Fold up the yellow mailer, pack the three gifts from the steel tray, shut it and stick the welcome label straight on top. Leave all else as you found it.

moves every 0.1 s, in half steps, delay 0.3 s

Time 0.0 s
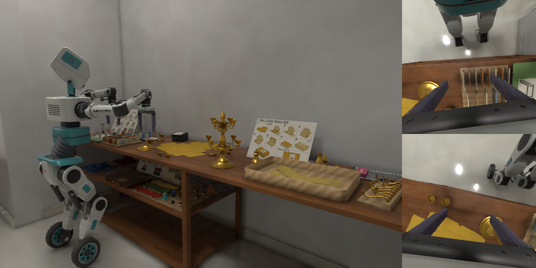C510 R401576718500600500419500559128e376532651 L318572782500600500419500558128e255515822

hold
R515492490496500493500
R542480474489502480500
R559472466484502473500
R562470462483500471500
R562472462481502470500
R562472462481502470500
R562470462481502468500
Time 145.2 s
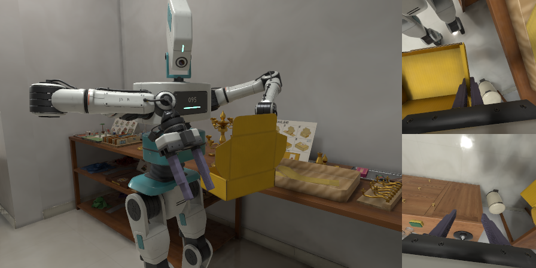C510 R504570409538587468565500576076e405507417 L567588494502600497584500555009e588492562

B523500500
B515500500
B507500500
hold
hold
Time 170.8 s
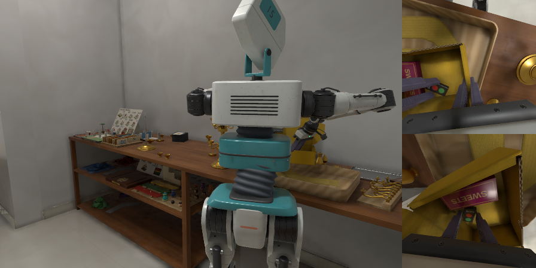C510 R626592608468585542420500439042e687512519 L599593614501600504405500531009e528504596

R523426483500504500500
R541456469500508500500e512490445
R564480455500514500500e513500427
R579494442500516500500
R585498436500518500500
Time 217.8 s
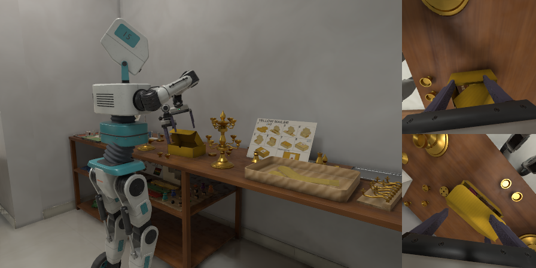C510 R471573714522596515403522504124e485487639 L446603738521597486553501585085e363511736

hold
hold
R504510499501508498500
R503518495501512498500
R503524497
R506530502498504499500
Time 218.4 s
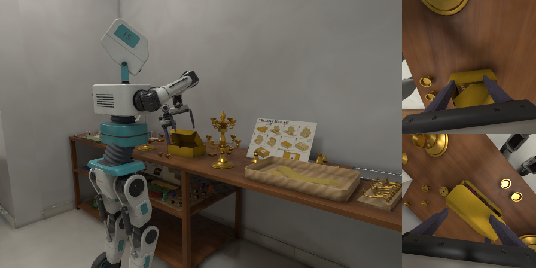C510 R471574714522596515403522505125e485487639 L446603738521597486553501585085e362511736

R509534504
R509538506
R507538504
R507538504501502496500
R506536502506502493500
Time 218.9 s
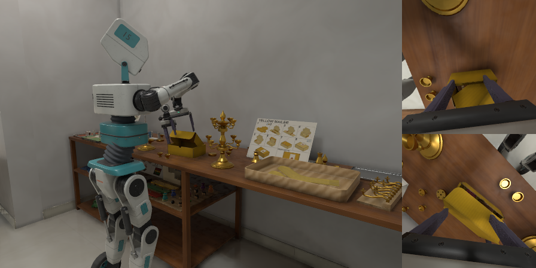C510 R470581713522597513403521509125e485490640 L446603738521597486553501585085e362511736

R506530502511502490500e493494504
R502528499516504488500
R501528498518504486500
R499530496520502487500
R499528498520502489500
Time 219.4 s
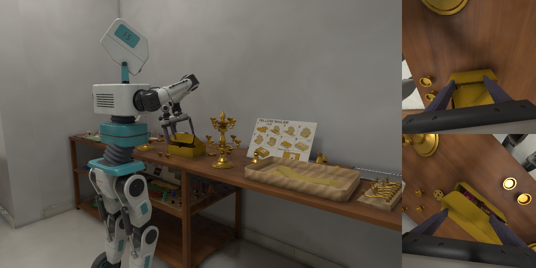C510 R470588712528594520404526511125e484491641 L446603738521597486553501585085e362511736

R499524498512502493500
R499518498505502497500
R499512498
hold
hold
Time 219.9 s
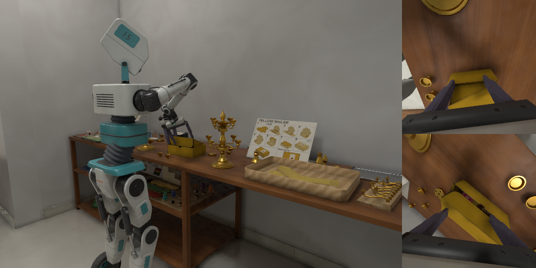C510 R469594710536588532407533515125e483490642 L446603738521597486553501585085e362511736

R501504502501502502500
hold
hold
R498506493
R490512485
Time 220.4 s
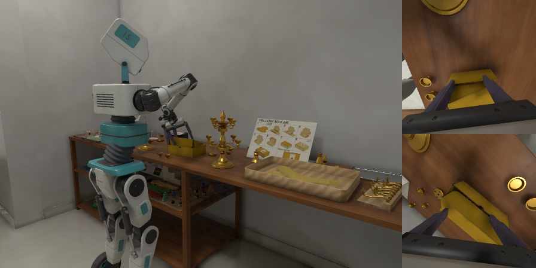C510 R469595710537587532407533515125e483491642 L446603738521597486553501585085e362511736

R490518483
R491526485e505518503
R494532490e512532503
R496540493e511538505
R497546497e504538509
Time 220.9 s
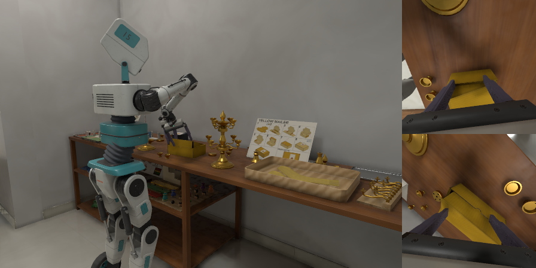C510 R467597707537587532407533516125e483492643 L446603738521597486553501585085e362511736

R500546500e507540506
R501532502e513540499
R501510502499500502497e514524493 L497518503504500501496
R504466499e515482483 L494492515508498500500
R509428496499502502486 L489462534513496499487
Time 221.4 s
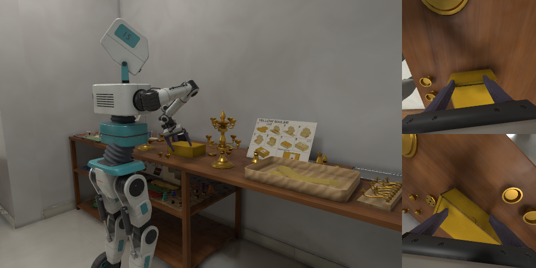C510 R466607706537587532407533516125e484500644 L446603738521597486553501585085e362511736

R526426496500508506500 L493444558522492495500
R545448495499514510480 L495448575531490494477
R571470496500520516500 L497464584535488493500
R589484499499524520480 L498478586535488493490e493468496
R594490498499524520500 L500484585535488493500
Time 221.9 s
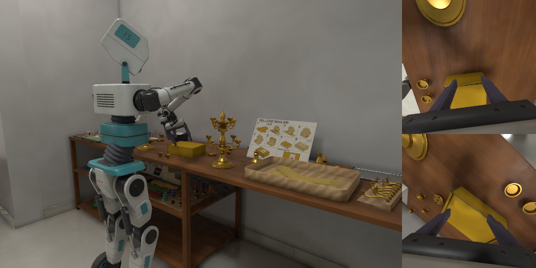C510 R470594705535589531407530520100e489496638 L444595747523597498550490586063e359506736

R594490498499524518480e535510453 L501488583535488495493
R594492498501526519500e530510458 L499494582535488495500e502506501
R594492498501526521480e526516463 L498496584535488493496e499520504
R594492498499524520500e520522470 L497504584535488493500e500532506
R587492498499522518500e515522481 L498510586535488493500e507538504
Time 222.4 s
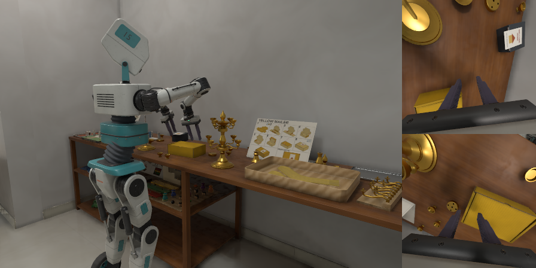C510 R496590704523595523410511542050e502497622 L444589772527589535537456582045e357500736

R554496498499516510500 L495518588535486493500
R519498499501506502500 L496522586535488493500
L497526584535488493500e521562499
Re501500498 L497528584535488493500e524572496
L496528580535488495500
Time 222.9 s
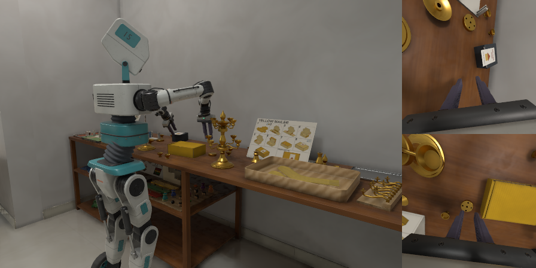C510 R514588703513597520417500556030e506501618 L443592796527571565525430567041e360509736

L496524569530490496500
L498516541518494496500
hold
hold
hold
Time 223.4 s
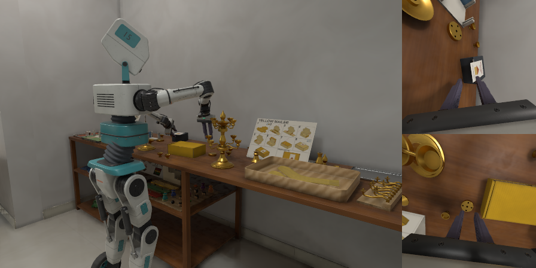C510 R514588703514597520417500556030e506501617 L442599814523551583516414548041e367525734

hold
L506508539500502500500
L514516574500504500500
L514516572500504500500
L514508549500502500460
R500500500 L508500525
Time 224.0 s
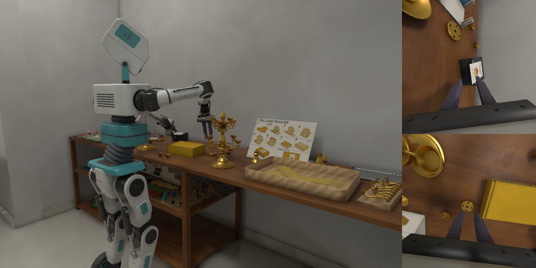C510 R514588703514597520417500556030e506501617 L443599818523550583515414548041e369527733

L504496507
L500492500
L500492500
hold
L499506498500500500500
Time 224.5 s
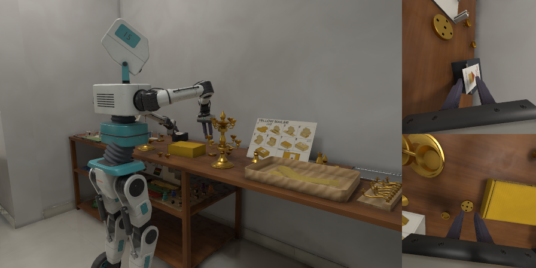C510 R514588703514597520417500556030e506502618 L445600829525550583516414548018e378534727

hold
hold
L501482498
L501456498
L502432492500502500500e468440527
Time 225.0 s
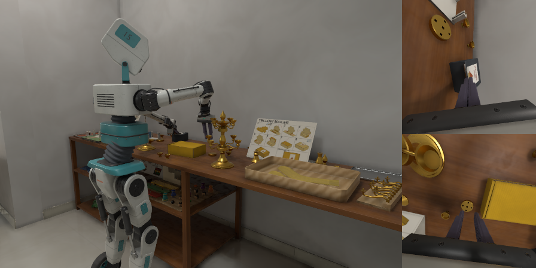C510 R514588703514597520417500556030e506502618 L445599829525549583516413547000e378534728

L505428481500504500500e464436526
L514442454500506500500e463438521
L524460426501506498500
L531476407502508499500
L537484400502508499500
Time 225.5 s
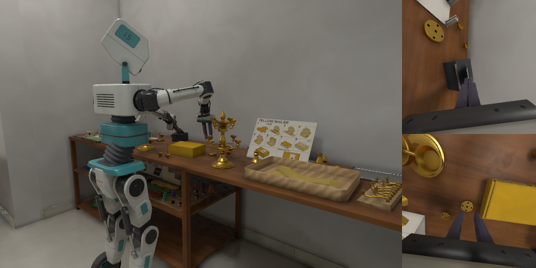C510 R514588703514597520417500556030e506502617 L446587827526549583517413546000e371523733

L539492399502508499500
L540494397502508499500e514486495
L540494397502506501500
L540494397502506501500
L538496396502508499500
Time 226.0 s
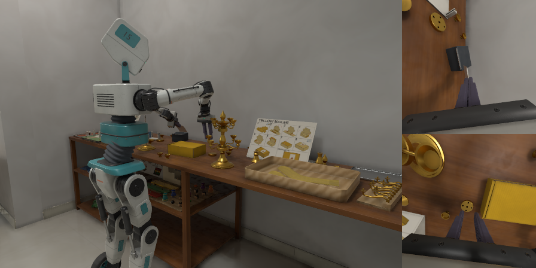C510 R514588703514597520417500556030e506501618 L454580803533547582519412544000e366515735

L532500395502508499500e532498488
L528502394501506498500e537498485
L524504393500506500500e535502484
L518508393502506501500e540510482
L516508393502506499500e545510479
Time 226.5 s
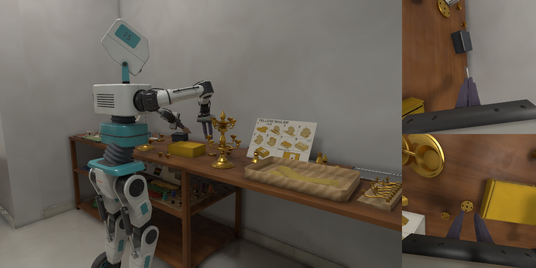C510 R514588703514597520417500556030e506502618 L464579774539545580521411540000e372513733

L516508393e548512473
L514510392502504501500e549516470
L516508393502506501500e550516466
L516506393502506499500e554518458
L515508396502504499500
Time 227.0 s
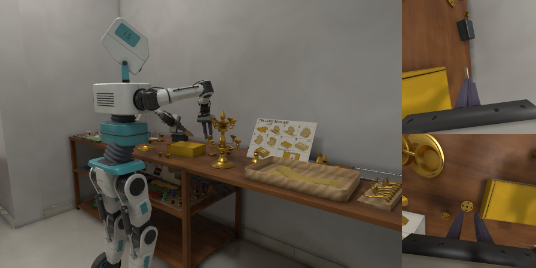C510 R514588703514597520417500556030e506502618 L469580742544544579522410538000e386516725

L512508406500504500500
L508504444500504500500
L503502480
hold
hold
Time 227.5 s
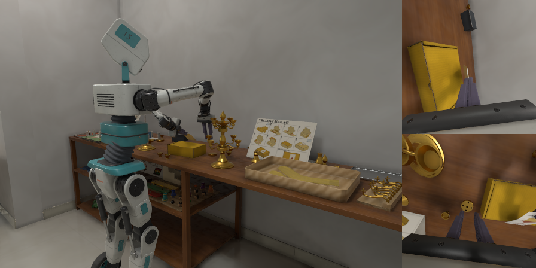C510 R514588703514597520417500556030e506501618 L473582715548543577524410535000e398521715

hold
L499512502
L499526502
L500530500
R497500505 L499526498
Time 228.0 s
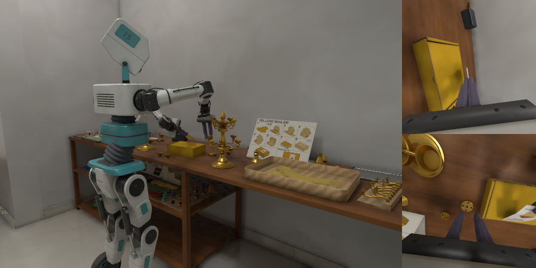C510 R514588703514597520417500556030e506501618 L473582714548542577524409535000e398521715

R474504526 L496524493
R449510551 L494526490
R440512563 L492528490
R440510563e458508565 L490532489e507516489
R439512560e454510564 L493530488
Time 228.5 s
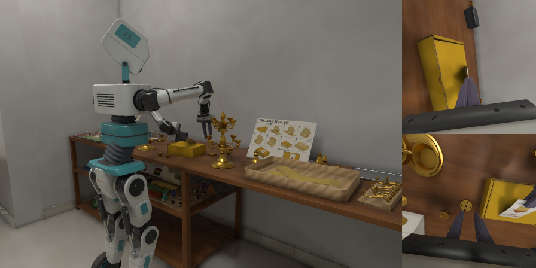C510 R510589707513597520417500556030e503503623 L472590713548542577524409535000e399526713

R438510562e451514561 L494526490
R438512562e447518559 L497516495
R443516559 L498506499
R460524543
R475536524
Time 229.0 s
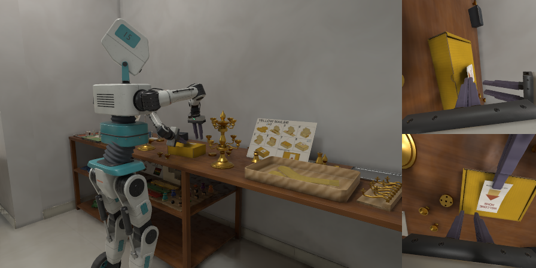C510 R493592724514597520417500556030e490507641 L470598710548542577524409535000e400531711

R491540512 L500500500
R497536505 L500500500500500500516
R500522500
hold
hold
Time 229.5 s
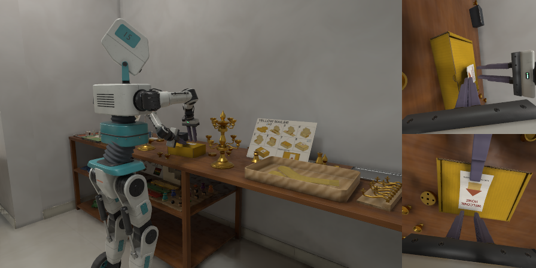C510 R485599733514597520417500556030e483513647 L470598710548542577524409535000e400531711

hold
hold
hold
hold
L485492477
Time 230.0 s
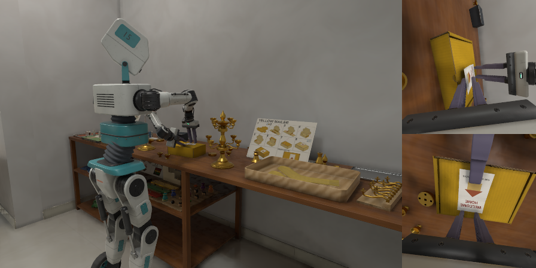C510 R485601733514597520417500556030e483514647 L470598710548542577524409535016e400531711

L469488453500502500484
L462498447498512499500
L464516455498522499500
L477546477501524498500e490512508
L492568498501522498500e491518504
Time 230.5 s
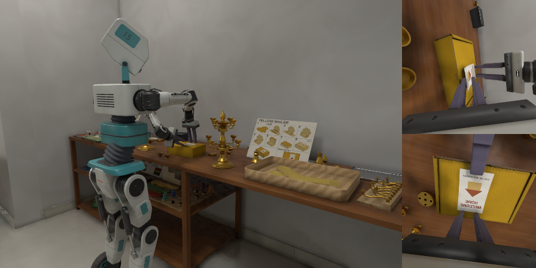C510 R485601733514597520417500556030e483514647 L467596705549542576524409535016e401531710

L505554514500514500500e488516507
R499506498 L511528520e482514514
R493508486 L511512513498502501500
R484508473
R478508465
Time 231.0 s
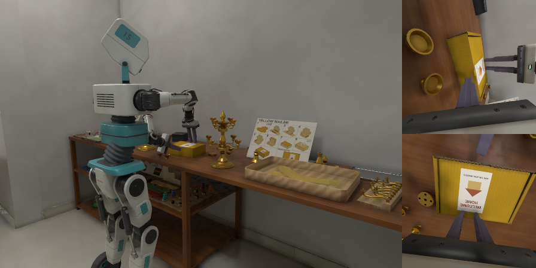C510 R485601733514597520417500556030e483514647 L463608701563542566529409530000e397535713

R476508465e517478484
R476508465
R476508465
R477508463
R477508463
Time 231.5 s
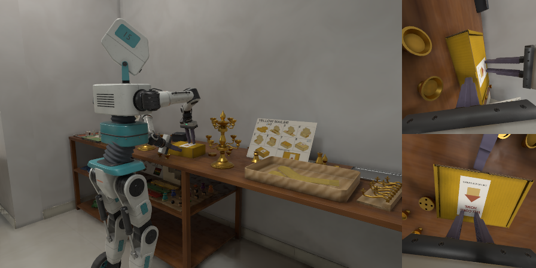C510 R482602727514597521417500556030e487511644 L463609702563543565530410531000e396536714

R476508465
R476508465
R477508463
R477510463
R476508465e504486493 L501500504502500499500
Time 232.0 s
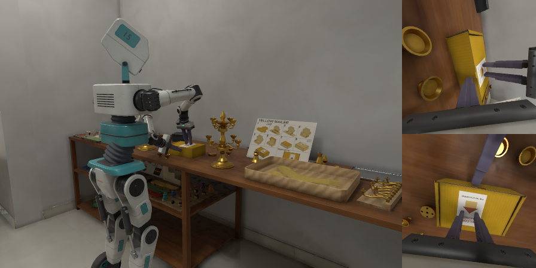C510 R476602719515597522417500556030e490506640 L463609702563543565530410531000e396535714

R476510465
R484508473
R493508486
hold
hold
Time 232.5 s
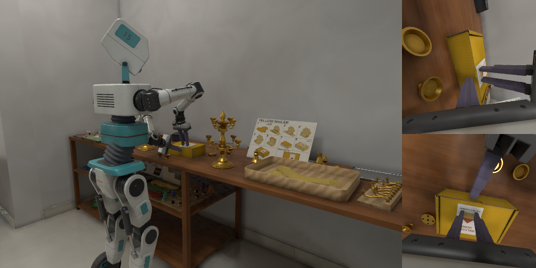C510 R471602711515596522417500556030e492502638 L463609702563542565530409530000e396536714

R494508490
R491502485498500501521
R495466486
R506426491498500501535 L498498499500500500529
R525408492 L474476487498500501500
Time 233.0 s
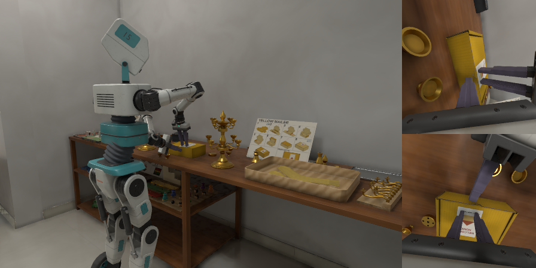C510 R470602710514597521417500556030e492502637 L463609702563542565529409530000e396536714

R542414482499500502520e522454454 L452454479495498505540
R557426474e527460445 L440444499489494510540
R566436468500500500507e528470439 L438444525482490514531
R567442466 L438444539479488517500
R562446469 L437444543479490517512
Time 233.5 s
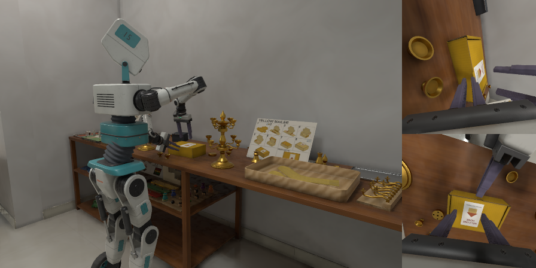C510 R476583706513597520417500556073e498491626 L457602700561546564531411533036e393530718

R536468481 L437444543479490517500e416430552
R512490493 L436444545478488519512e411428541
L439446544478488519500e409434530
L444452539481490516500
L467468524489492510500
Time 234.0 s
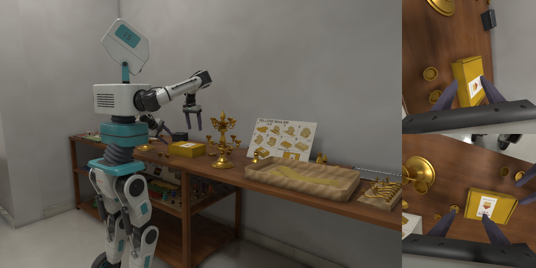C510 R489571699513597521417499556080e503488615 L441588710548564560539423551068e376516731

L487490509
hold
L500502500500500500500
L500500500
hold
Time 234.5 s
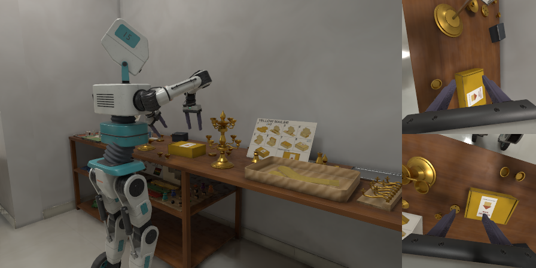C510 R490571698513597520417500556080e503488615 L430578717536577553543436563080e359504736

hold
hold
hold
hold
hold
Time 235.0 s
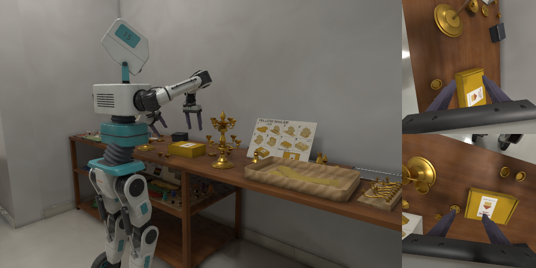C510 R490571698513597520417500556080e503488615 L430578718536577553543436563080e359504736

hold
hold
hold
hold
hold
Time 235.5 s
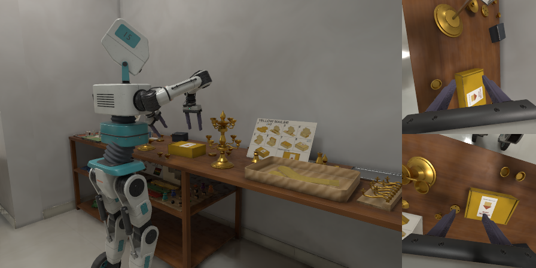C510 R490571698513597520417500556080e503488615 L430578718536577553543436563080e359504736

done
